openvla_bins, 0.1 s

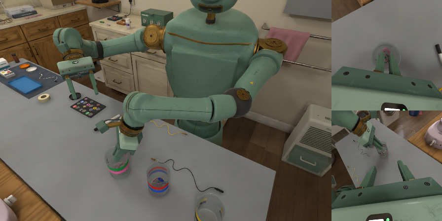R -277 -59 645, 34 93 -11, -89 29 -35, 60. L -159 145 608, -44 75 50, -24 -63 73, 13. Camera 593, 0 -76 -65

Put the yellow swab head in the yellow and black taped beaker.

128 128 128 128 128 128 139 128 123 125 128 128 128 29
